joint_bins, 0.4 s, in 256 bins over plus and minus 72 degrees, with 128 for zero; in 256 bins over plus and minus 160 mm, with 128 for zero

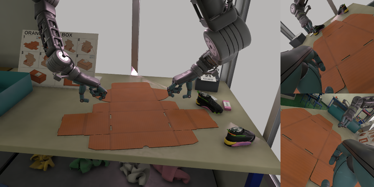R joints 26 23 -68 76 78 -87 -117, 270 -83 46, -13 4 -99, -92 36 14, 24, tips 16 20 106, 16 74 108, 6 44 74, -10 40 66. L joints -49 30 -63 94 -99 -51 106, -77 55 42, 14 -5 -99, -92 37 -15, 25, tips 16 -19 107, 16 -74 107, 6 -44 74, -10 -40 66. Torso joints 577. Base. Camera -333 -773 495, 45 78 -43, 87 -49 4

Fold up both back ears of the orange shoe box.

126 121 126 112 126 134 118 65 128 128 128 128 128 128 128 128 128 128 128 128 136 122 127 114 126 130 136 66 128 128 128 128 128 128 128 128 128 128 128 128 128 128 128 128
